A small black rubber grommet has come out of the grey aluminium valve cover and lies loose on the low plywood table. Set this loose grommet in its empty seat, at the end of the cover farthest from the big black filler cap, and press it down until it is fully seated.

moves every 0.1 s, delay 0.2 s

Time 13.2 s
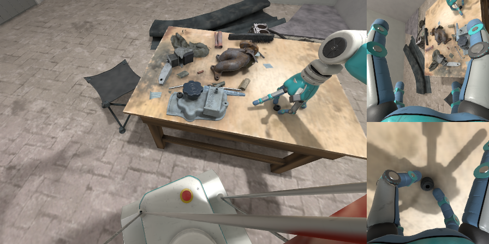C560 R584599326486599500497500600030t500478623i595500609m500522623r408500612e605532257 L453485302580543541532526409126t500573623i573500623m500427623r427500623e384511235

Rt500505500m500496500r495500496
hold
Rt500505500m500495500
Rt500505500m500495500
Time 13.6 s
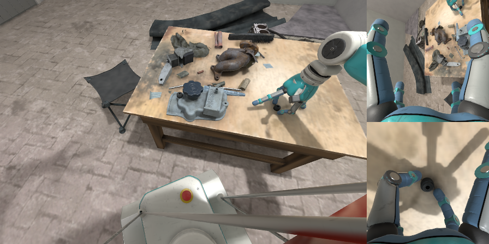C560 R584599326486599500497500600025t500481623i595500610m500520623r406500611e605532257 L453485302580543541532526409126t500573623i573500623m500427623r427500623e384511235

Rt500505500m500495500
Rt500505500m500495500
Rt500502499i501500499m500497499
Rt500503498i499500501m500494497r502500501
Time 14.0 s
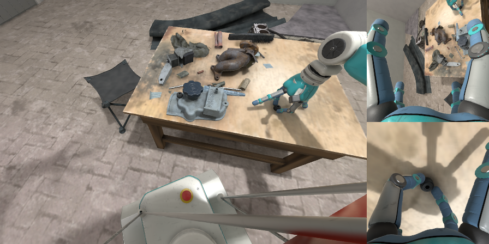C560 R584599326486599500497500600018t500485624i595500610m500516624r404500609e605532257 L453485302580543541532526409126t500573623i573500623m500427623r427500623e384511235

Ri498500502r503500503
Rt500505498i497500502m500493497r503500503
Rt500506498r502500501
hold
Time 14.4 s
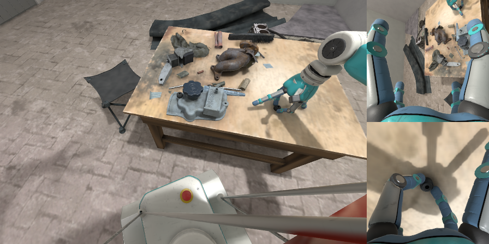C560 R584599326486599500497500600017t500485623i594500611m500515623r407500612e605532256 L453485302580543541532526409126t500573623i573500623m500427623r427500623e384511235

Rt500505498i496500503r501500501
R500497500
R500492500
R499485500
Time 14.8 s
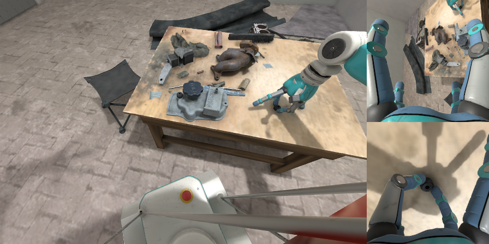C560 R584599326486599500497500600016t500486623i590500613m500516623r411500615e605532257 L453485302580543541532526409126t500573623i573500623m500427623r427500623e384511235

R495477500
R490472499500501501500
R483470499i499500501
R475472499500500501500
